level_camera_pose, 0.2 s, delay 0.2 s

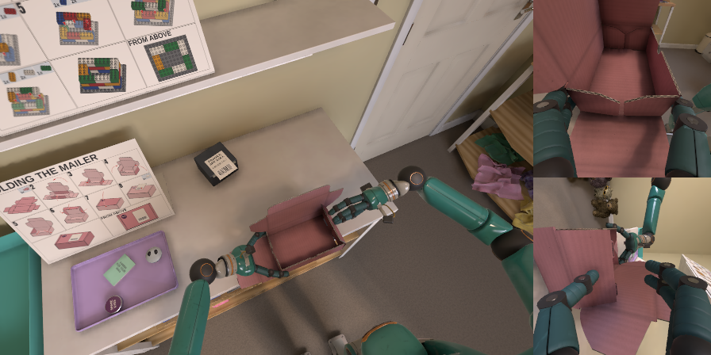R 197 738 281, -86 35 -37, -32 -94 -13, 64, tips 0 -42 146, 12 40 147, -12 40 147. L 15 849 212, 83 44 35, 39 0 -92, 126, tips 0 75 145, 12 -74 146, -12 -73 146. Base. Camera 891, -1 87 49, 100 1 0
R549685320414535463468406487064t500500500i500500500m500500500 L504712303583544535539500408126t500500500i500500500m500500500 B500500500

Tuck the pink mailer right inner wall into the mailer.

R540692316414534463468406487064i500500499m500499499 L504712303583544535539500408120t500499501m500502501
